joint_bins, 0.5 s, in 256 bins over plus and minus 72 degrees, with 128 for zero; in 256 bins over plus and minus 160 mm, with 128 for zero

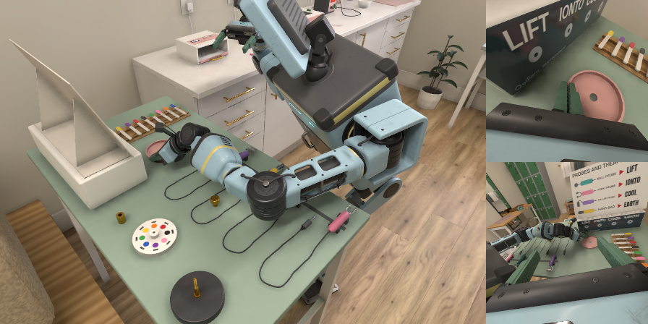R joints 7 69 93 144 -56 68 14, 303 -303 299, 73 62 -29, 64 -77 -5, 110. L joints 112 5 -82 83 -138 54 47, 639 -144 21, 61 -51 -60, -64 -77 0, 3. Torso joints 307. Base. Camera 667 742 685, -28 -72 -63, -93 37 0

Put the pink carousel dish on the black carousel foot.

128 128 128 128 128 128 128 255 135 130 130 132 135 133 129 1 128 128 128 128
